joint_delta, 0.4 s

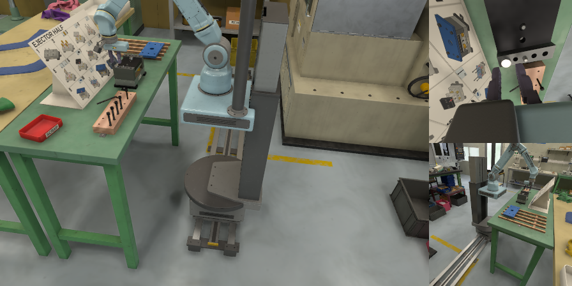R joints -1 29 4 110 -16 48 83, 533 29 953, 0 0 -100, -100 -1 0, 24. Torso joints 515. Base. Camera -92 1323 1597, 8 -77 -63, -99 -14 4

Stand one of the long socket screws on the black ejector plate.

R480465543518471523406495 B500500500
